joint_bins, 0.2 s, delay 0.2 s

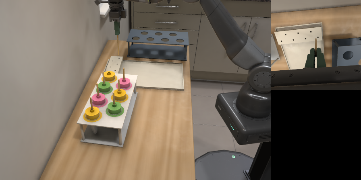R joints 33 54 36 0 90 -17, 594 -431 190, 0 0 -100, -28 -96 0, 4. Torso joints 451. Base. Camera 695 778 737, -12 -79 -60, -99 16 -1

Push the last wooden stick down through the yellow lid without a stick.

115 119 136 128 129 141 1 128 128 128 128
